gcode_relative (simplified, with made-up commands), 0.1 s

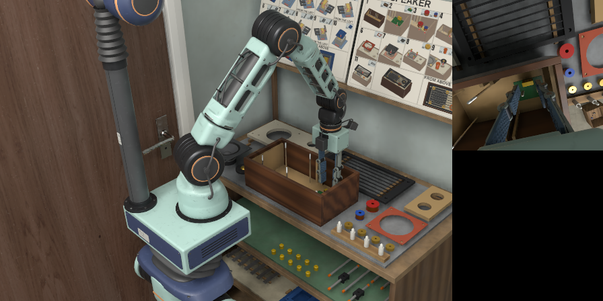R 483 -45 91, 0 1 -100, 1 -100 -1, 41. Base. Camera -675 -999 1090, 54 67 -51, 75 -65 -7

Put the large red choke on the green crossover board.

G91 G1 X2.2 Y-4.5 Z18.7
